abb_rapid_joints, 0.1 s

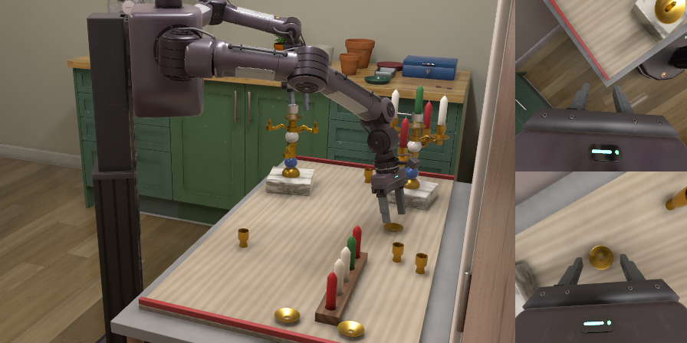R joints 87 13 -127 51 -59 5 5, 641 -221 58, 16 -20 -97, -78 -63 0, 70. L joints 113 65 -127 82 -67 23 -143, 517 418 200, 8 -23 -97, -94 -33 0, 44. Torso joints 758. Base. Camera 31 -1648 729, 15 93 -34, 99 -16 1
T_ROB_R: MoveAbsJ [87.1,13.5,-127.0,51.2,-58.7,5.3,5.3], vmax, fine, tool0;
T_ROB_R: g_MoveTo 70.2;
T_ROB_L: MoveAbsJ [113.2,65.4,-126.8,81.9,-67.1,22.7,-143.4], vmax, fine, tool0;
T_ROB_L: g_MoveTo 44.2;
Set_torso [757.8];
Set_base [0.0,0.0,0.0];

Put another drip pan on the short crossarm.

T_ROB_R: MoveAbsJ [86.9,13.5,-127.0,51.2,-58.4,5.0,5.4], vmax, fine, tool0;
T_ROB_L: MoveAbsJ [113.1,65.3,-126.9,81.8,-67.0,22.7,-143.4], vmax, fine, tool0;
Set_base [0.0,0.1,0.0];
